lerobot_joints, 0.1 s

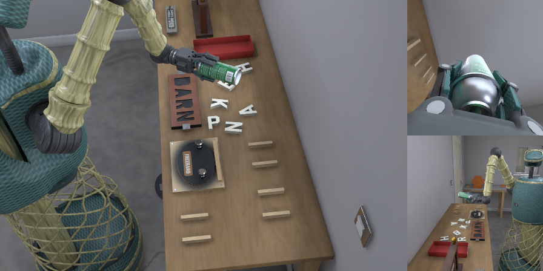R joints 145 -5 23 125 -102 -95 67, 680 -222 319, 51 -86 -1, 1 0 100, 64. Torso joints 658. Camera 7 -1323 1470, 31 56 -77, 85 -53 -4
{"j1.pos": 145.1, "j2.pos": -4.6, "j3.pos": 23.1, "j4.pos": 124.6, "j5.pos": -101.8, "j6.pos": -95.1, "j7.pos": 67.2, "grip.pos": 57, "t1.pos": 657.5}

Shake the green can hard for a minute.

{"j1.pos": 143.7, "j2.pos": 0.6, "j3.pos": 14.4, "j4.pos": 121.5, "j5.pos": -111.4, "j6.pos": -89.9, "j7.pos": 65.1, "grip.pos": 49, "t1.pos": 657.7}
